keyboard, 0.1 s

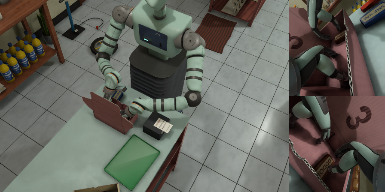R -206 1330 886, -13 99 5, -40 -1 -92, 41, tips 13 12 104, 18 66 105, 3 66 105. L -112 1366 830, -2 100 0, 100 2 -3, 70, tips 13 2 104, 17 -81 105, 3 -81 105. Base. Camera 2180, 1 80 59, 100 -2 0

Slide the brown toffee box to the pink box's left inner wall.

R> a5 f2 w3 i1 q1 j2 z3 L> z2
